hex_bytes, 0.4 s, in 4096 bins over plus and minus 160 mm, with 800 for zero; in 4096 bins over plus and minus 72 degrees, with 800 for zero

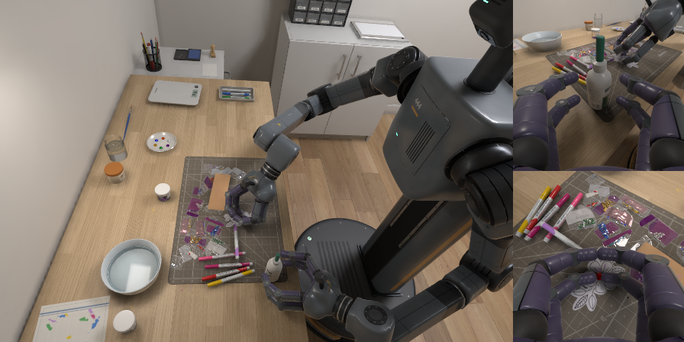R 12 813 523, -49 76 -43, -66 0 76, 0, tips 22 -9 155, 22 7 156, -22 13 157, -22 -13 157. L 132 783 343, -74 34 58, 62 0 78, 66, tips 22 43 176, 22 -42 176, -22 -42 176, -22 42 176. Camera 834, 7 74 67, 100 -10 0

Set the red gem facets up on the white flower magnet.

7F080380C800800800FFF8007F280180080080080080080080080080080E80583C8008008009318007D97FE8008287FF8008287FF8007D87FF
